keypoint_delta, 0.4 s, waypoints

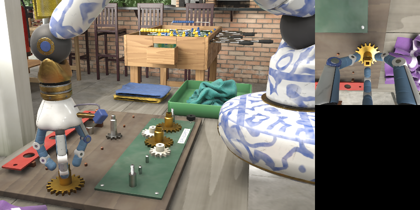R -194 330 630, 1 100 0, -70 1 -72, 39, tips 0 -27 146, 24 14 146, -24 14 146. Base. Camera 397, 0 30 95, 100 0 0

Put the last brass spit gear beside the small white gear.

R501516500502501503496501496t500500500i500500500m500500500
